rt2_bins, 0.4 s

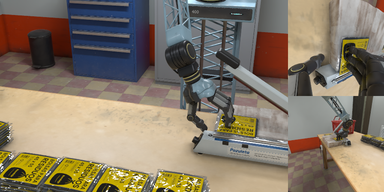R 891 151 67, 0 48 -88, 0 88 48, 72, tips 0 -48 176, 30 47 178, 0 47 178, -30 47 178. Camera 2110 263 771, -86 -27 -44, -29 96 -2

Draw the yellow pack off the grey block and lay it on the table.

0 121 105 128 128 128 128 137 128 128 128 128 127 127 128 128 128 128 128 128
